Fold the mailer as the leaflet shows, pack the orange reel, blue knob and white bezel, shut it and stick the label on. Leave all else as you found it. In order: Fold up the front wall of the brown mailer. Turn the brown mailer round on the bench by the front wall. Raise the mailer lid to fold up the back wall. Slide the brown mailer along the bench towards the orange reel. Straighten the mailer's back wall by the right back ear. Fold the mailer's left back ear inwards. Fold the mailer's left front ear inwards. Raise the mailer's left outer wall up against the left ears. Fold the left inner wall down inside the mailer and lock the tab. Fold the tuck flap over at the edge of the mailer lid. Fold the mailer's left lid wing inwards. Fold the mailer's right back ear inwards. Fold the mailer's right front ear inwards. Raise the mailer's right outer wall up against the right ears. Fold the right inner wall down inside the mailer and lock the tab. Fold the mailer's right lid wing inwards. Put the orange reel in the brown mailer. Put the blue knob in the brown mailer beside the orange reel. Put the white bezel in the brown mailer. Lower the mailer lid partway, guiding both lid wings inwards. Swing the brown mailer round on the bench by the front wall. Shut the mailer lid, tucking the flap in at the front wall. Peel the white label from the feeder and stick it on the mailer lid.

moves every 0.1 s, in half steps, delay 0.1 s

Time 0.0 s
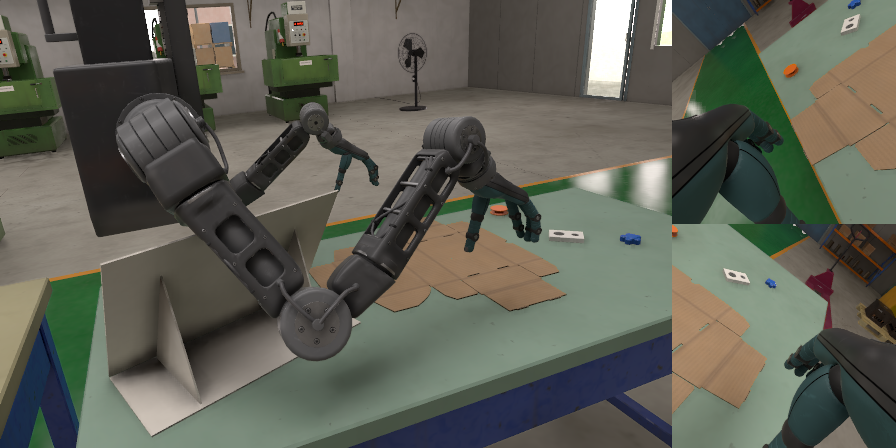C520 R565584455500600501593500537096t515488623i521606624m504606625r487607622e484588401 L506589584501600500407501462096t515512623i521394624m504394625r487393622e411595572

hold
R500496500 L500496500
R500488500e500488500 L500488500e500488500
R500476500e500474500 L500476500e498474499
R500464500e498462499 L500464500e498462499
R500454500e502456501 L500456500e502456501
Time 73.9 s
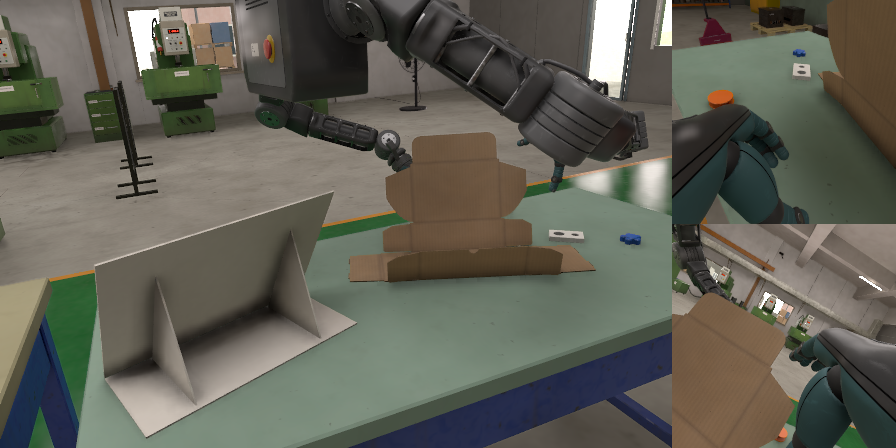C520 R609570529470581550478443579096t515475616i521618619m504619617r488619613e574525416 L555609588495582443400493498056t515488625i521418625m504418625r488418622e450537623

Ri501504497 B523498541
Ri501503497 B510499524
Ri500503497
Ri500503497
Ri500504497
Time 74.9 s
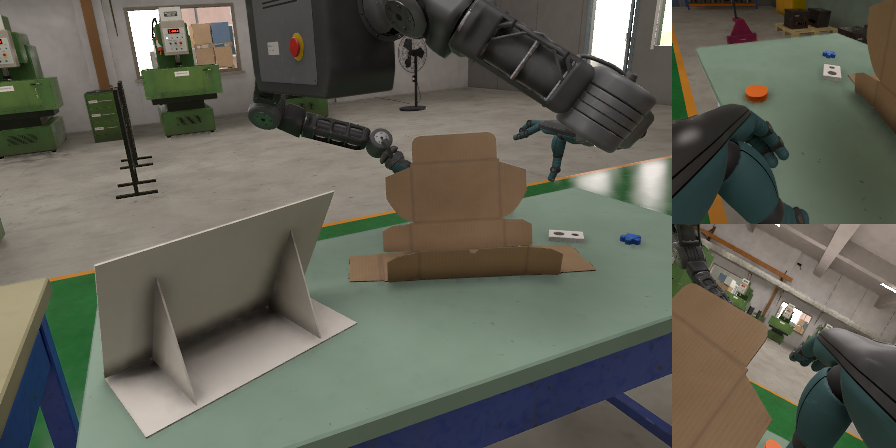C520 R613570545465581547470443577096t515475616i521618619m504619617r488619613e594525432 L553609597501582443401492488056t515488625i521418625m504418625r488418622e445537621

Ri500504497
Ri500504497
Ri500504497
Ri500504497
Ri500503497
Ri500503497
Ri501503497
Ri501504497
Ri500504497
Ri500504496
Ri500504497
Ri500504497
Ri500503497
Ri500503497
Ri501503497
Ri501504497
Ri500504497
Ri500504496
Ri500504497
Ri500504497
Ri500503497
Ri500503497
Ri501503497
Ri501504497
Ri500504497
Ri500504497
Ri500504497
Ri500504497
Ri500504497
Ri500504497
Ri501504497
Ri501504497
Ri500504497
Ri500503497
Ri500503497
Ri500503497
Ri500504497
Ri500504497
Ri501504497
Ri501504497
Ri500504497
Ri500504497
Ri500504497
Ri500504497
Ri500504497
Ri500504497
Ri500504497
Ri501503497
Ri501503497
Ri501503497
Ri500504497
Ri500504497
Ri500504497
Ri500504497
Ri500504497
Ri500504497
Ri500504497
Ri500504497
Ri500504497
Ri500504497
Ri501503497
Ri501503497
Ri501503497
Ri500504497
Ri500504496
Ri500504497
Ri500504497
Ri500503497
Ri500503497
Ri500503497
Ri500504497
Ri500504497
Ri501504497
Ri501504497
Ri500504497
Ri500504497
Ri500504497
Ri500504497
Ri500504497
Ri500504497
Ri501504497
Ri501503497
Ri500503497
Ri500503497
Ri500504497
Ri500504497
Ri500504497
Ri500504497
Ri501504497
Ri501504497
Ri500504497
Ri500504497
Ri500504497
Ri500504497
Ri500503497
Ri500503497
R502502501497500501500t500501501i500496502m500495503r500497503 L497500498500502500500t500496499i500505500m500505500r500505500
R509514508483502504500t500512507i500477506m500488507r500489507 L469500474502510504500t500489499i500512500m500512500r500512500
R518530516467504508500m500488507r500489507 L436502447505522508500t500488500i500512501m500512500r500512500
R520538521458506512500i500486503m500488505r500488505 L418502431506526509500t500489500i500511500m500512500r500512500
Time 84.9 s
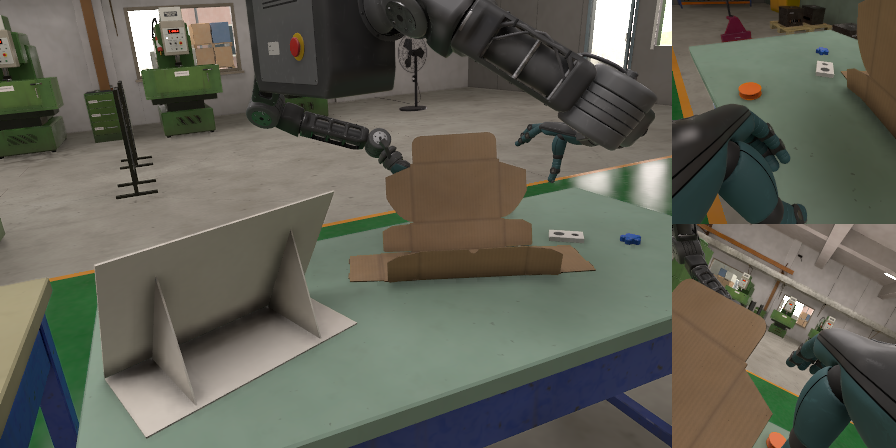C520 R614572546464584540472449581096t515481620i520602625m504612622r488613618e595524433 L549609594497583444401491493041t515482624i521426625m504426625r488426622e443537621

R520542521456506510500t500510504i500491501m500489502r500488502 L416502427508526510500t500491500i500504500m500505500r500506500
R519544519456508510500t500512502i500487500m500489500r500490501 L417500425511524509500t500497500i500505500m500504500r500504500
R516544517454508509500m500488500r500487500 L420500425514522508500t500497500
R509548515455508508500t500509500i501490500m500488500r500488500 L422500421515520507500t500497499i500503499m500502499
R505554515455508508500t500511500i501488500m500488500r500488500 L422498417516518505500t500498500i500501500m500501500
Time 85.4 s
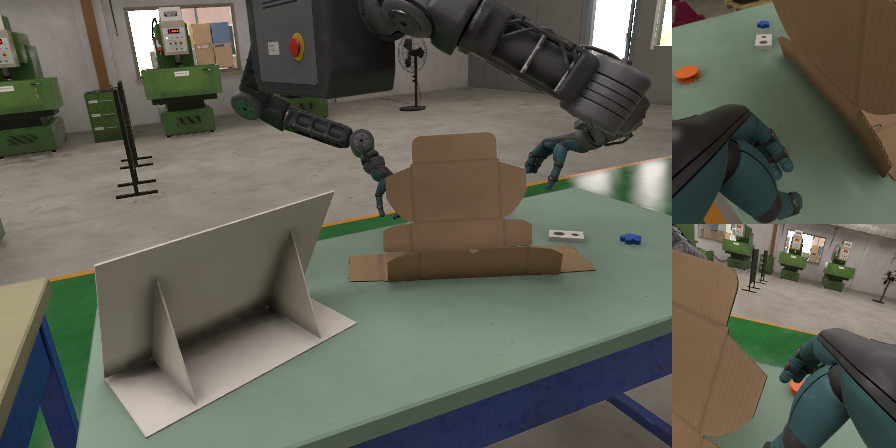C520 R618584549456589506481484597076t515498624i521583625m504593625r488594621e602522448 L527610575479587455402483513022t515472624i521435625m504435625r488435622e434530623

R496564507457508509500t500512500i500488500m500488500r500488500e509496569 L423498415518516504500t500496499i500503499m500501499
R487572502460506508500t500512500i500495500m500488500r500488500e502502565 L425498412521516501500t500492498i500506499m500503499
R478572494468504506500t500511500i500496500m500488500r500488500e493512550 L436496406523514498500t499501500i500499500m500500501
R473564490478502505500t500511500m500490500r500490500e488518530 L444492400524512496500m500499501
R480540490t500511500m500495500r500495500e492512514 L466490395523508493500
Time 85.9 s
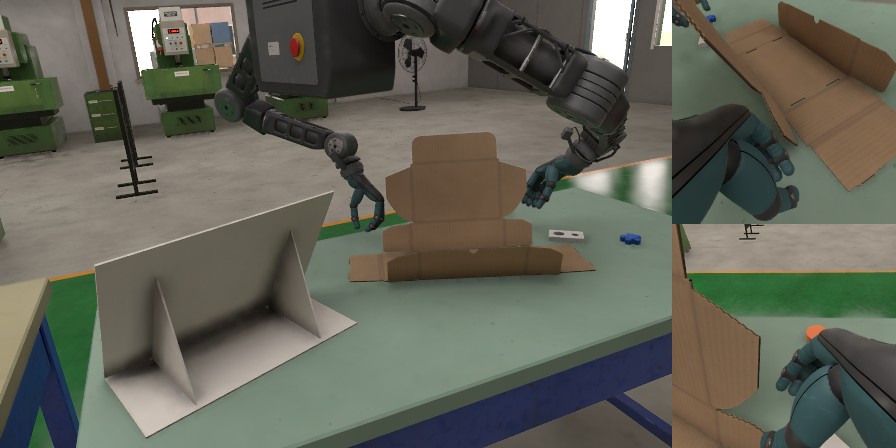C520 R616599549449584480486515598046t515513624i521572625m504576625r488576622e603522465 L509610554473592473405478522013t515466623i521440624m504437624r488435622e424530615

R493514493497500501500t501501500i500497500m500499500r500497500 L488492389523508493500t500502501
Rt501511498i499492498m500496499 L509504393525506494500
R503500499t500502500i500499500m500499500 L519520404525504497500
Rt501511498i500496499m500497499 L515538434522502499500
Rt500499501i500505501m500501501 L510552469514500499500
